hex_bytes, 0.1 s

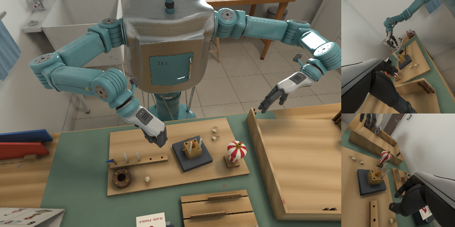R -51 528 337, 5 100 -4, 84 -6 -54, 8, tips 15 30 124, 16 63 125, 6 43 72. L 363 535 496, -23 97 -12, 84 26 47, 96, tips 15 12 123, 21 -106 124, 4 -106 125. Base. Camera 668, -1 76 65, 100 1 0

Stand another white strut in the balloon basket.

792748831802803769EA88008008008008008007FF7FF80F800800800800800800000800800800800800800800800800800800800
